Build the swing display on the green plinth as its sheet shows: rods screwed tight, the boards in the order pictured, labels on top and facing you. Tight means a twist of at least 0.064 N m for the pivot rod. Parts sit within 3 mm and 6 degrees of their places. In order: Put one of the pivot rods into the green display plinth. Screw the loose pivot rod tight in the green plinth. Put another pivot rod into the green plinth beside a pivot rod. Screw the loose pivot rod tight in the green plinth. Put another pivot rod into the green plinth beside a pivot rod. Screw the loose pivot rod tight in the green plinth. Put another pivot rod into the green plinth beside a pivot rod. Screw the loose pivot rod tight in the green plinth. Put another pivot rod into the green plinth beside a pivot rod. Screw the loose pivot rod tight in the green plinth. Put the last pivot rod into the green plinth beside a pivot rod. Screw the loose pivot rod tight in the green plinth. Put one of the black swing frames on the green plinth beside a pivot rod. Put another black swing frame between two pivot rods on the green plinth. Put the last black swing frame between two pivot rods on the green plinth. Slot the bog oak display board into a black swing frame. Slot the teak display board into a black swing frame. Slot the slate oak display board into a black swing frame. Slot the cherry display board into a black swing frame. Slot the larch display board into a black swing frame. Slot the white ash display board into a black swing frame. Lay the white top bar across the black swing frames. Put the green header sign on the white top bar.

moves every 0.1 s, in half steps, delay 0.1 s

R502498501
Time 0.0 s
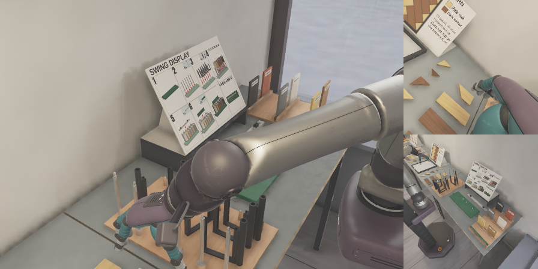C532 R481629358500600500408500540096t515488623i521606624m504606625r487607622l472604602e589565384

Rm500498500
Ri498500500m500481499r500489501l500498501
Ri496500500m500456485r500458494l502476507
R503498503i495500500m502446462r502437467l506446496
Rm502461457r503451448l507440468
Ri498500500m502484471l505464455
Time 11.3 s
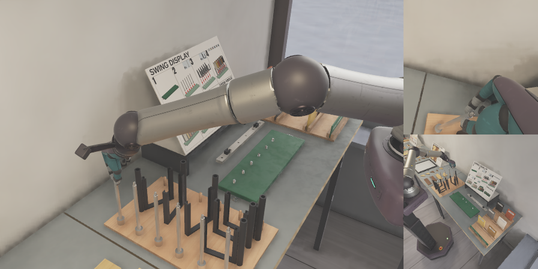C532 R447654441498600504447496585001t515534624i516556626m506543575r490540567l479539560e543567395

Rt501513496i502488495m500500497r500500497
Rt501514495i502487495m500500497r500500497l501500497
Rt501515495i502487495m500500497r500500497
Rm500500497r500500497l501501497
Rt502514496m500500497r500500497
Rm500500497r500500497l500500498
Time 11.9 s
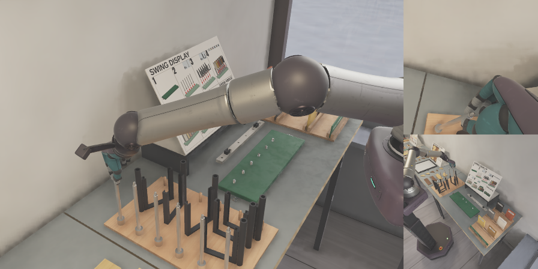C532 R447654441498600504447496585000t515535624i516555625m506544569r490540561l479540555e543567395

Rm500500497r500500497l500500498
hold
Rm500500497r500501498l500501498
R504492501
R504480501
R504454501m500501498r499501499l500501499
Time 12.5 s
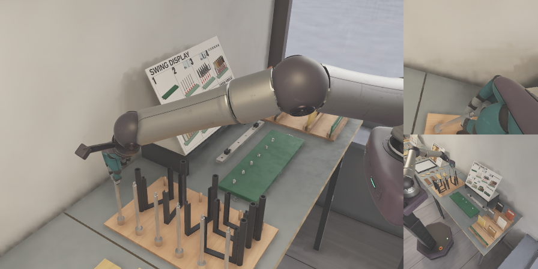C532 R447654441498600504447496585000t515535624i516555625m506544564r491541557l479541552e544566395

R501422502
R503392503
R507372506r500502499
R517364513
R530366526
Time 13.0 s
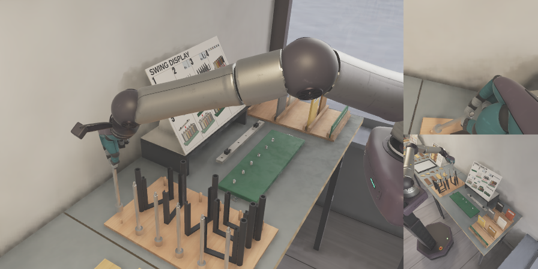C532 R447636441497600504447496585000t515535624i516555625m506545563r490542556l478542551e548555396

R548376542
R566392557e551416511
R581416570501498498500e556416515
R590440577501492498500e558418522
R591458573499480498500e563416535
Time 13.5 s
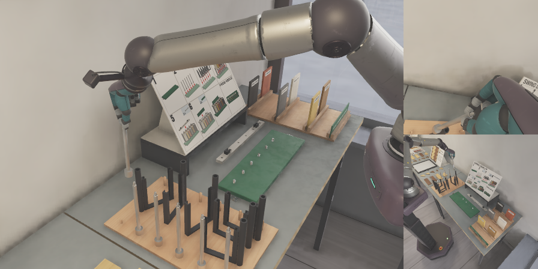C532 R458613451498600504447496585000t515535624i516555625m506545563r490543556l478542551e559537399

R587466564497468497500
R585464552495458494500
R585458544494454492500
R592456542494454492500
R599456546495454490500
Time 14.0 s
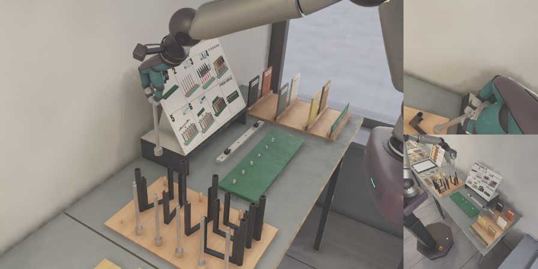C532 R476606462501600501428500569000t515535624i516555625m506545563r490543556l478542551e574520412

R607462553497458491500
R613468563497460491500
R617478570497462491500
R619486577498462493500
R618496581498462493500
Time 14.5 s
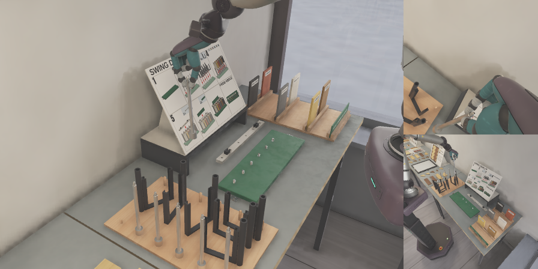C532 R498600474507600499411507546000t515535624i516555625m506545563r490543556l478542551e593509427

R615504584499462496500
R609514589499462498500
R606522592500462500500
R601534597499462502500
R598540598501464504500
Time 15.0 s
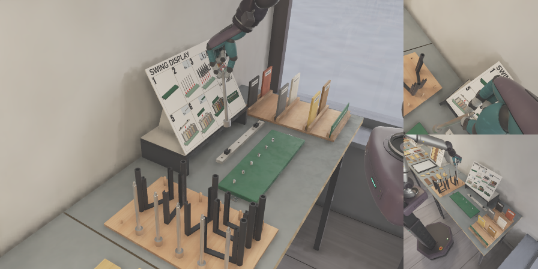C532 R520602491510600501403509521000t515535624i516555625m506545563r490543556l478542551e602508437

R594548599500464506500
R589554600500464508500
R581560599497464510500
R571564596497460510500
R564568592497458511500
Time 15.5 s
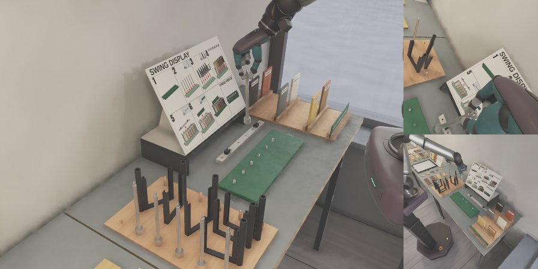C532 R538613511504600501400505495000t515535624i516555625m506545563r490543556l478542551e602513455

R556568586497454511500e491562614
R553564581497454511500e492570610
R551558574495452509500
R558550572496458505500
R569542571497466503500
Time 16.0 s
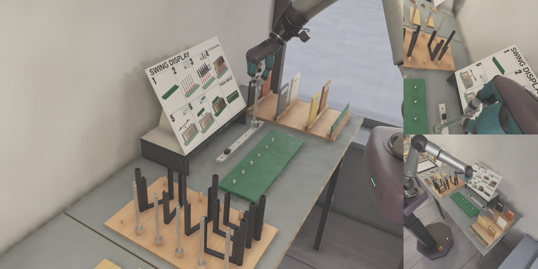C532 R549626528497600499407497464000t515535624i516555625m506545563r490543556l478542551e601527477

R584540575499478502500
R594542578
R590554575
R577568563
R556570544
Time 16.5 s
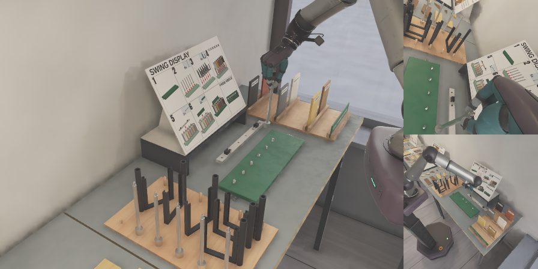C532 R566636544496600497412495452000t515535624i516555625m506545563r490543556l478542551e606540491

R530562524
R512542508
Rt503514495
hold
hold
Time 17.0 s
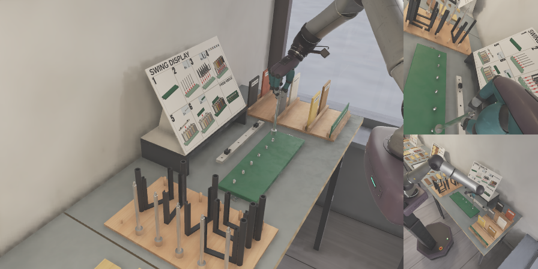C532 R571646549496600497412495452000t516536624i516555625m506545563r490543556l478542551e607546495

hold
hold
hold
R499498496
hold
hold
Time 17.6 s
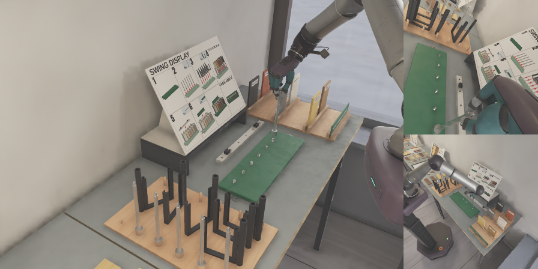C532 R571646548496600498412496452000t516536624i516555625m506545563r490543556l478542551e607545495

R501498496
hold
hold
R501504496
R501510496
R502516494
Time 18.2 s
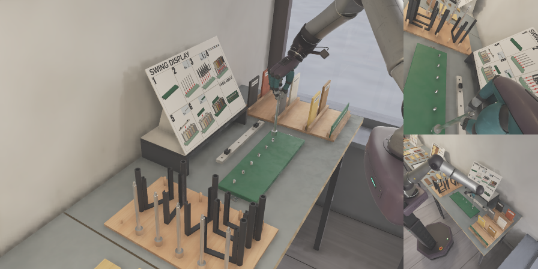C532 R571646548496600498412496452000t516536624i516555625m506545563r490543556l478542551e607546495

R500516494
hold
R501504496
Rt500514495
hold
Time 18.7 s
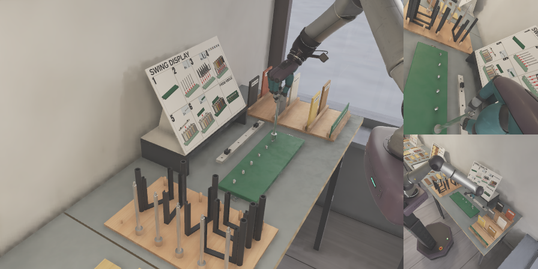C532 R570649548496600498412496452000t516536624i516555625m506545563r490543556l478542551e607547496

hold
R501500498
R501502498
R501506498
R501508498
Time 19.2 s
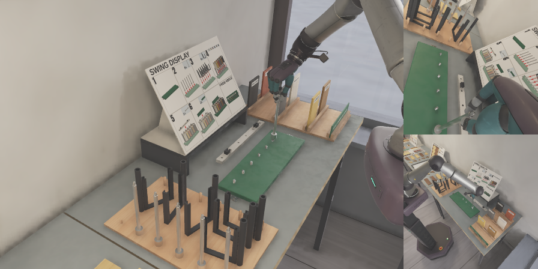C532 R570649548496600498412496452000t515536624i516555626m506545563r490543556l478542551e607547496

R501510498
R501510498
R501508498
hold
hold
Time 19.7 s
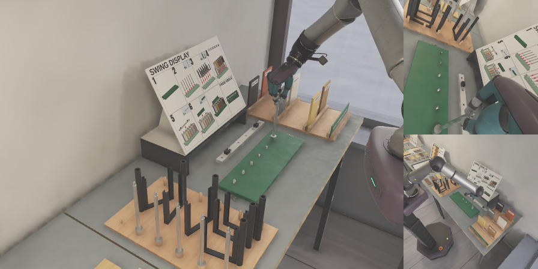C532 R570652548496600498412496452000t515536624i516555626m506545563r490543556l478542551e607548497

hold
R501498498504526495500
R499498498505558489500t502515494i503485494e487452467
R497498497506596481500
R496500499504622474500
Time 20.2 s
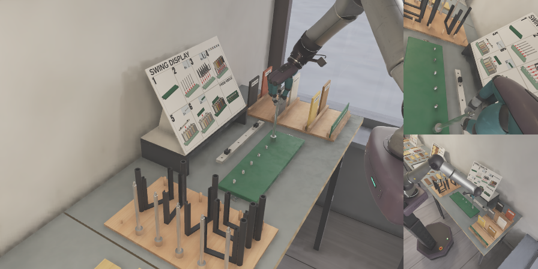C532 R570652548501600500403501476000t515535624i517555625m506545563r490543556l478542551e605542493

R498500501498636470500
R499500504494642471500
R500500506489638474500t505516495i501487495
R502500507488634478500e371502428
R507500506485632481500
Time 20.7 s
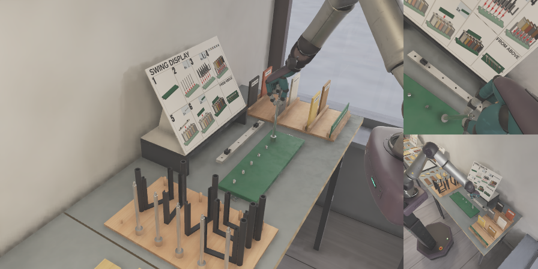C532 R570652548515598485426521564000t513535624i517554625m506545563r490543556l478542551e589534479

R508500507484634485500
R511502503486640492500
R513500500491644495500
R513500498497648497500e374596431
R514500494499648498500e387608439
